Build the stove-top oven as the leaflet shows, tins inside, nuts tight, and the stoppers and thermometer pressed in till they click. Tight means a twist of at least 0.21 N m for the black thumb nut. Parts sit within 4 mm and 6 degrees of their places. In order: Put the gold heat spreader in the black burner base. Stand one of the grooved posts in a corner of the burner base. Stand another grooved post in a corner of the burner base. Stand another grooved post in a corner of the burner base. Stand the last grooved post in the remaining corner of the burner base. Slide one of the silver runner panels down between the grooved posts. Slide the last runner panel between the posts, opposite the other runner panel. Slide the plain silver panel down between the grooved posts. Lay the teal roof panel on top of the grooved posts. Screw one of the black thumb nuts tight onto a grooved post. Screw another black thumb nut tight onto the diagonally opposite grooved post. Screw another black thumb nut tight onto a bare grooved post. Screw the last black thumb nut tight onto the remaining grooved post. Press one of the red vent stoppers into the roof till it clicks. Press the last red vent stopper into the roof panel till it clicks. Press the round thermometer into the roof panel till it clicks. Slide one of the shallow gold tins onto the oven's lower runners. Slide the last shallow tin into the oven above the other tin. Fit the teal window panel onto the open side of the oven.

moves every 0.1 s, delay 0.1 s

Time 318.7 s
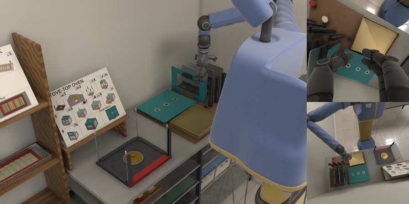C533 R572799778500600498461498408023t500475675i515521677m485521676e673679766

R537502538502497500500e525505492
R528522528
R514528515501499499500i500501500m500501500
R505525504
R499514499
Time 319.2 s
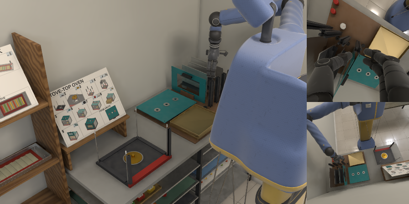C533 R589803796500600498465498406031t500472677i515526678m485526678e685681763

hold
hold
hold
hold
hold
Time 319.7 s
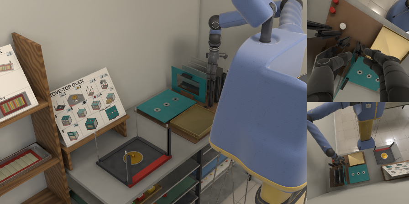C533 R589807796501600499465499406031t500472677i515526678m485526678e684683763

hold
hold
hold
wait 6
R499498498
hold
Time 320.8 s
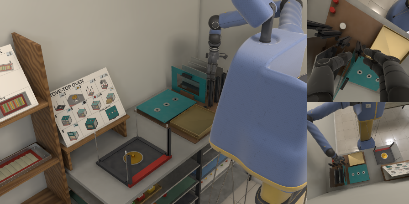C533 R589807796501600499465499406031t500472677i515526678m485526678e684683763

hold
R500498498
hold
R500499498
R501505499501499500500
R501512499
R500516499
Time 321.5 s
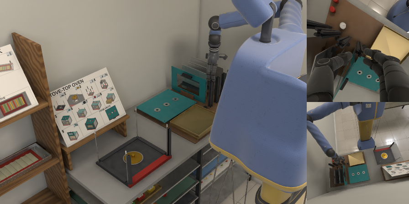C533 R589809796501600500466500406031t500472677i515526678m485526678e684683763

R500516499
R500515499
R500513498e495502502
R500507498e498502501
Re500503500
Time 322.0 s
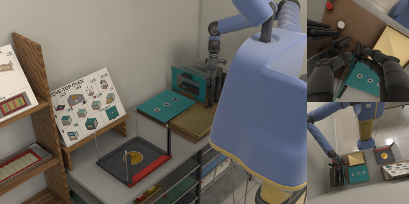C533 R589817796501600500466500406031t500472677i515526678m485526678e682686764

hold
hold
Rt500505500i500495500m500495500
Rt500512500i500488500m500488500
Rt500508497i500494498m500494498
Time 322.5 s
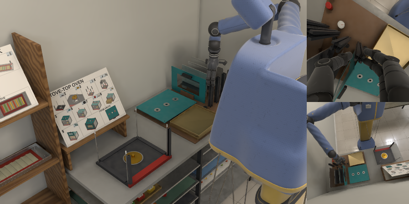C533 R589818796500600500466500406027t500475677i515524678m485524678e682686764

Rt500502500i500497500m500497500
Rt500504499i500497499m500496499
Rt500516495i500488497m500486496
Rt500527488i500480492m500478491
Rt500530484i500478490m500474488
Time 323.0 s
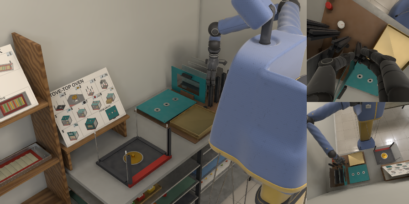C533 R589818796501600500466500406014t500482676i515515677m485520678e682686764

Ri500482492m500473488
Rt500528485m500472488
hold
R500498499500500500500
hold
R500496498
R500487498
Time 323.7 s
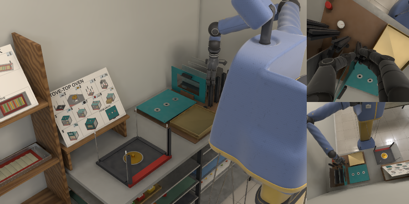C533 R589818796500600499466499406010t500483675i515512676m485520678e682686764

R500476498
R500465499
R500457498
R500447498e505485497
R499437499i500484494m500471487e507481496
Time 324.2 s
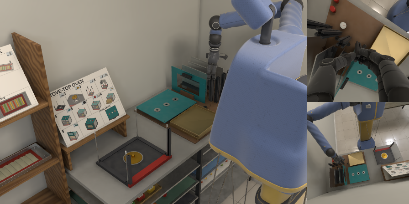C533 R589805796500600500466500406010t500484675i515512676m485520678e686683763

R498430498e505479496
R497431496e501479497
R492439492e493473499
R486451488e488468500
R482458485e484466500
